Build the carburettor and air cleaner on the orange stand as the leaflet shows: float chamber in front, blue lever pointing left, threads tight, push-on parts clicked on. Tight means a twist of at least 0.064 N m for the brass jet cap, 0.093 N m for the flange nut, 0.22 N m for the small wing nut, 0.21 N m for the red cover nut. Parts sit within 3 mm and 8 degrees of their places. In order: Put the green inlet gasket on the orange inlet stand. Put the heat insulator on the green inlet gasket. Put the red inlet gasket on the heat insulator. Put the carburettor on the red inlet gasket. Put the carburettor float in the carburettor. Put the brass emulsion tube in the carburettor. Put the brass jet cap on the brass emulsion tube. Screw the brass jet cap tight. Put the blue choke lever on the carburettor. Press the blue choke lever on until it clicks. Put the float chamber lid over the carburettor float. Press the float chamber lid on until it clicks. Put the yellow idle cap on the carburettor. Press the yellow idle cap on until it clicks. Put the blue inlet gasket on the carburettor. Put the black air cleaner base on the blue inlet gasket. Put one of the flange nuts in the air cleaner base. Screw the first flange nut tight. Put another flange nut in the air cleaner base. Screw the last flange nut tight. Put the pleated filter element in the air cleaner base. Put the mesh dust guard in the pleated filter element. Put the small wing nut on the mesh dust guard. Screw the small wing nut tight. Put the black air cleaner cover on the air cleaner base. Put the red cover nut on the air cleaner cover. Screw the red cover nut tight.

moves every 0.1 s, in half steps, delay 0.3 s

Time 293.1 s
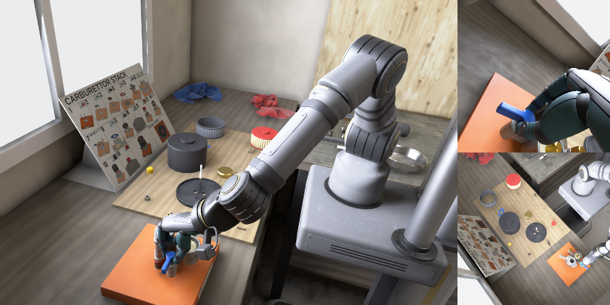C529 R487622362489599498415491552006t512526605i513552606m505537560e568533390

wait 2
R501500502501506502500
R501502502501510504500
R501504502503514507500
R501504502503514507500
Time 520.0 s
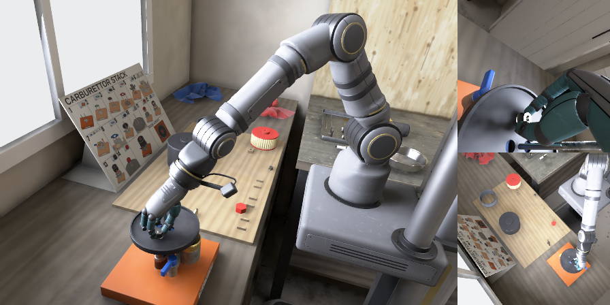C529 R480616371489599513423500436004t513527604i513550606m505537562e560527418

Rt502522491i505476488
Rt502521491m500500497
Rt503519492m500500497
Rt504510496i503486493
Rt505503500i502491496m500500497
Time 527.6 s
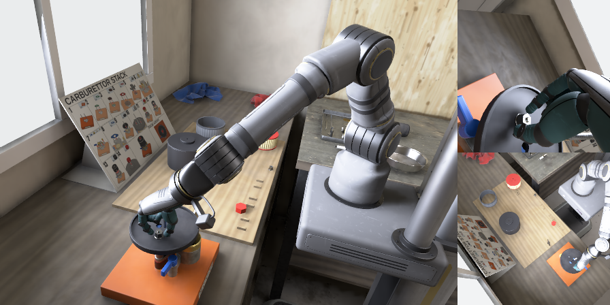C529 R480616371501598517400500508010t513523605i513555606m506536562e565530397

R501500502t500507500i500494500
hold
Rt500507500i500494500
R499500503t500504499i501495499
Rt500507498i501493498
Rt501512496i502488496m500500498
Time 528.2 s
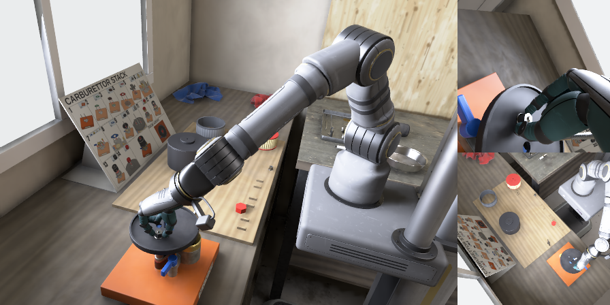C529 R480616371501598517400500508004t513527605i513551606m506536562e565530397

Rt502516494i503485494m500500497
hold
Rm500500497
hold
R500508511501502497500t501511496m500500497
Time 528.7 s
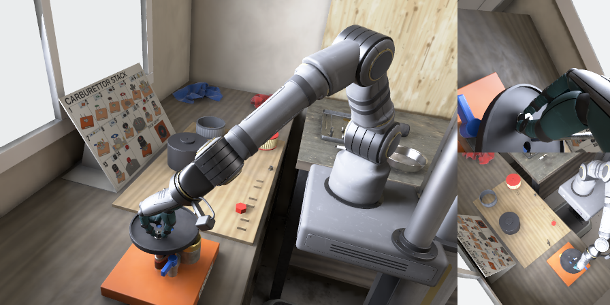C529 R480616371501598517400500508000t513530604i514547605m506537560e565530397

hold
R497500503500500500500m500500497
hold
Rm500500498
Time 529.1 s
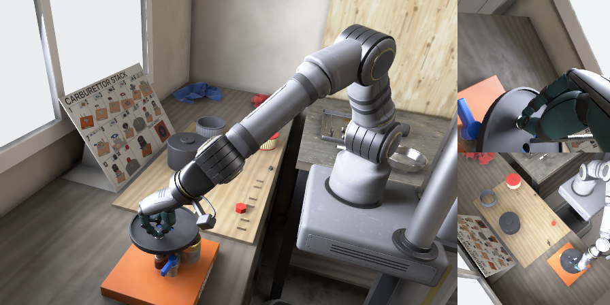C529 R480615369501599517400500507000t513534603i515545604m506536557e565530397

Rm500500498
Rm500501498
hold
Rt502508497i500495498
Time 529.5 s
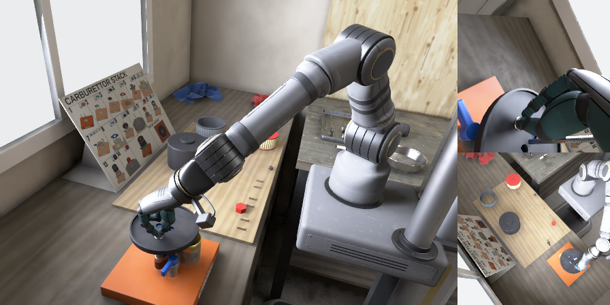C529 R480614370501599517400499507000t512533603i515544604m506537554e565530397

Rt501503499i499500500m500500501
Rm500500502
Rt501500500i499503501m500499503
Rt501496500i499508502m500500505
Rt500491501i498512502m499499506
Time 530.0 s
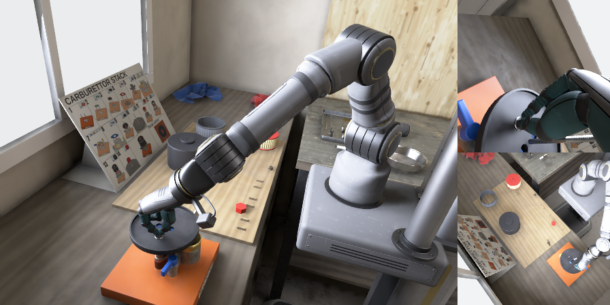C529 R480614369501599517400499507000t512533603i515542603m506537553e565530397

Rt500491501i498512502m499500506
Ri498514503
Ri499507501m500500502
Ri500502500
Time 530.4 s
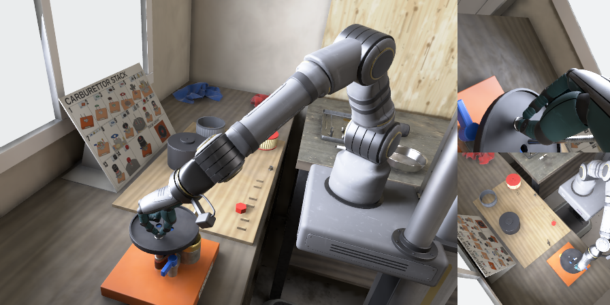C529 R480614370501599517400499507001t512528604i514547604m505537559e565530397

R501498502i500499500
hold
Rt500501500
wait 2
R501506508499494498500
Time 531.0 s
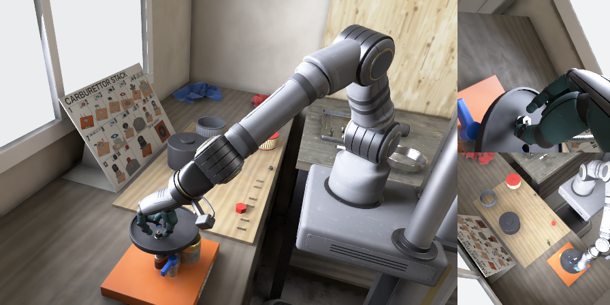C529 R480615370501599517400500507010t512524604i513555606m505537562e565530397

R503512512501486497500
R503512514501478497500
R504510509500474500500
R503506507500474500500
R504508505500474500500
hold
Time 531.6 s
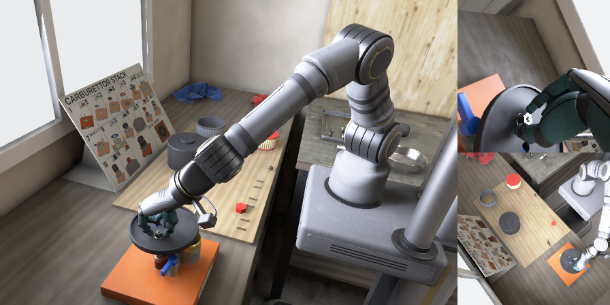C529 R480616371501598517400500502009t512525604i513555606m505537562e565529398

hold
hold
hold
R501506502499498498500
